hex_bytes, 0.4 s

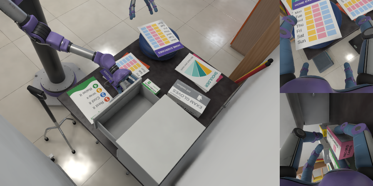R 91 1131 645, 71 29 -64, 34 66 67, 55, tips 0 -27 175, 48 -5 178, -5 48 178, -26 0 174. L 126 1052 1254, 31 67 -68, -62 -40 -67, 195, tips 0 110 179, 110 0 179, 0 -110 179, -110 0 179. Camera 1949, 9 86 50, 100 -10 0

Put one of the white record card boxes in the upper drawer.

84361655672C7FD8EBCAF800800800800800800800800800800800800800800800800800800000800800800800800800800800800800800800
